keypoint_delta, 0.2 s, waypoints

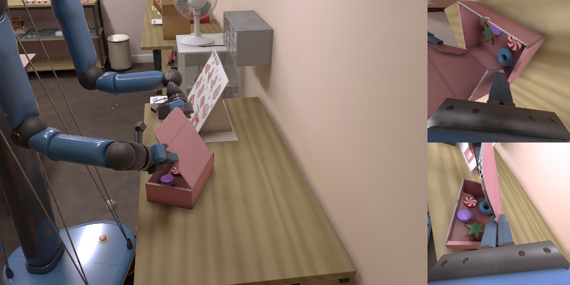R -132 642 1029, 50 49 71, 81 -55 -19, 7. L -102 680 1241, 25 70 -67, 20 64 74, 0. Base. Camera 1569, 0 50 87, 100 1 0

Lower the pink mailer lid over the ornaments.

R479520506523486495512486497 L492482521495502499495503499 B500500500
